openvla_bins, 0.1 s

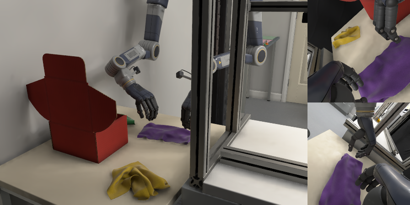R -25 53 1253, 13 95 27, 83 5 -56, 40, tips 15 19 124, 21 75 125, 4 75 125, -13 75 122, -28 77 110. L 139 84 1214, 3 94 35, 52 -31 79, 22, tips 14 -29 124, 21 -65 125, 4 -65 125, -13 -66 122, -28 -68 109. Base. Camera 549, -3 -94 -34

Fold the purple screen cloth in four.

128 128 127 128 128 128 121 128 128 128 128 128 128 128 128 128 128 128 128 128 128 128 127 128 128 128 127 128 59 128 128 128 128 128 128 128 128 128 128 128 128 128 128 128 128 128 128
